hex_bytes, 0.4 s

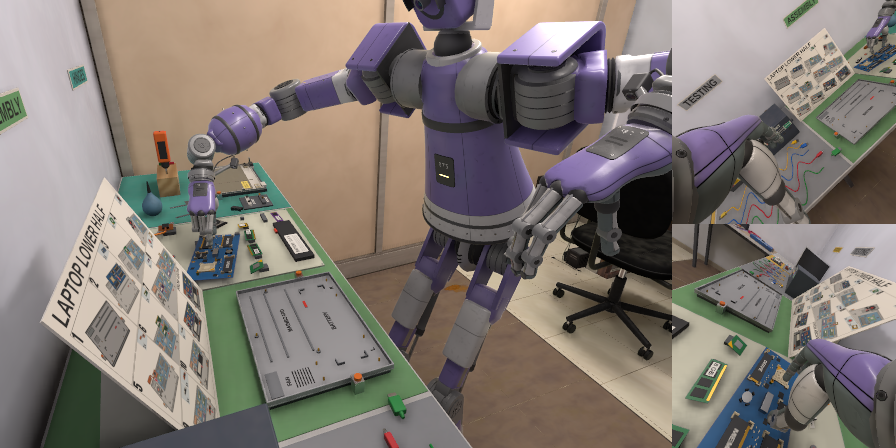R -319 462 914, 0 100 0, 14 0 -99, 30, tips 15 16 124, 15 78 125, 6 43 74, -10 40 66. L 244 212 380, 0 100 0, 98 0 19, 96, tips 15 12 123, 21 -106 124, 4 -106 125, -13 -107 122. Base. Camera 528, 0 43 90, 100 1 0

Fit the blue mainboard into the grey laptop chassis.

8117F98D281C7FA800C327FE83A7FF8017BF800800800800800800800800800800800800800000800800800800800800800800800800800800800800800
